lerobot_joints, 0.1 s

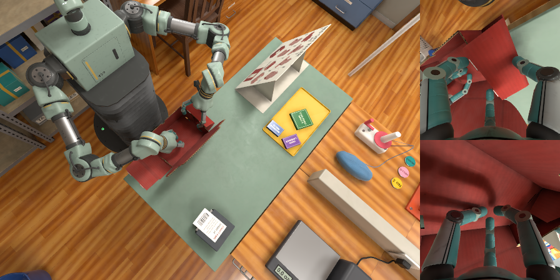R joints 69 24 -59 99 -132 105 130, 514 -8 882, 5 47 -88, 9 88 47, 15, tips 0 -14 145, 14 8 147, -14 8 146. L joints 86 38 -70 100 -117 110 117, 503 126 939, 0 -34 -94, 0 94 -34, 86, tips 0 53 147, 44 -25 146, -43 -25 146. Torso joints 267. Base. Camera 762 -199 1919, -13 28 -95, 73 68 10
{"right_j1.pos": 69.3, "right_j2.pos": 24.2, "right_j3.pos": -58.6, "right_j4.pos": 98.9, "right_j5.pos": -132.0, "right_j6.pos": 105.5, "right_j7.pos": 130.0, "right_grip.pos": 10, "right_thumb_x.pos": 0.0, "right_thumb_y.pos": -14.5, "right_thumb_z.pos": 145.3, "right_index_x.pos": 13.7, "right_index_y.pos": 8.1, "right_index_z.pos": 146.6, "right_middle_x.pos": -13.6, "right_middle_y.pos": 7.7, "right_middle_z.pos": 146.4, "left_j1.pos": 85.6, "left_j2.pos": 38.3, "left_j3.pos": -69.8, "left_j4.pos": 99.7, "left_j5.pos": -116.7, "left_j6.pos": 109.9, "left_j7.pos": 116.8, "left_grip.pos": 61, "left_thumb_x.pos": 0.0, "left_thumb_y.pos": 52.8, "left_thumb_z.pos": 146.9, "left_index_x.pos": 43.6, "left_index_y.pos": -25.1, "left_index_z.pos": 146.3, "left_middle_x.pos": -43.2, "left_middle_y.pos": -25.0, "left_middle_z.pos": 146.4, "t1.pos": 267.4, "forward.pos": 0.0, "left.pos": 0.0, "turn_left.pos": 0.0}

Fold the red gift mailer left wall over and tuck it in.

{"right_j1.pos": 68.7, "right_j2.pos": 24.2, "right_j3.pos": -58.8, "right_j4.pos": 98.7, "right_j5.pos": -132.1, "right_j6.pos": 105.1, "right_j7.pos": 129.8, "right_grip.pos": 20, "right_thumb_x.pos": 0.0, "right_thumb_y.pos": -33.7, "right_thumb_z.pos": 151.4, "right_index_x.pos": 13.9, "right_index_y.pos": 8.2, "right_index_z.pos": 146.2, "right_middle_x.pos": -13.6, "right_middle_y.pos": 7.8, "right_middle_z.pos": 146.4, "left_j1.pos": 83.1, "left_j2.pos": 40.8, "left_j3.pos": -68.6, "left_j4.pos": 100.1, "left_j5.pos": -115.6, "left_j6.pos": 107.8, "left_j7.pos": 115.1, "left_grip.pos": 58, "left_thumb_x.pos": 0.0, "left_thumb_y.pos": 47.9, "left_thumb_z.pos": 147.1, "left_index_x.pos": 43.4, "left_index_y.pos": -25.4, "left_index_z.pos": 146.2, "left_middle_x.pos": -42.4, "left_middle_y.pos": -24.6, "left_middle_z.pos": 146.4, "t1.pos": 267.0, "forward.pos": 0.0, "left.pos": -0.1, "turn_left.pos": 0.0}
